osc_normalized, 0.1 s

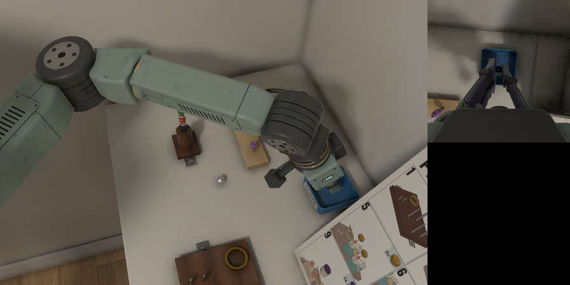R 803 -282 852, 40 -19 -90, -44 -90 0, 11. Camera 401 -405 1495, 40 43 -81, 70 -72 -4

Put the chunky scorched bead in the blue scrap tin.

[0.016, -0.009, -0.032, 0.000, 0.000, 0.000, 0.86]
